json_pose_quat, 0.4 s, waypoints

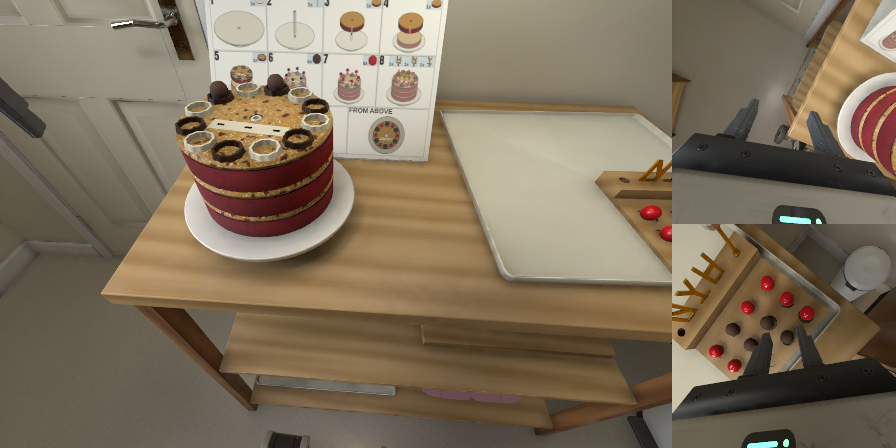R 423 -553 65, 38 -27 -88, -57 -82 0, 34. L 372 421 183, 25 7 -97, 26 -97 0, 68. Base. Camera 118 9 355, 66 8 -74, 11 -99 0
{"right": {"position": [0.423, -0.553, 0.065], "rotation": [0.072, 0.926, -0.290, 0.230], "gripper": 0.034}, "left": {"position": [0.372, 0.421, 0.183], "rotation": [0.018, -0.983, -0.130, -0.130], "gripper": 0.068}, "base": [0.000, 0.000, 0.000]}

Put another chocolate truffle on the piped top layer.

{"right": {"position": [0.423, -0.553, 0.060], "rotation": [0.073, 0.926, -0.289, 0.231]}, "left": {"position": [0.372, 0.421, 0.182]}}
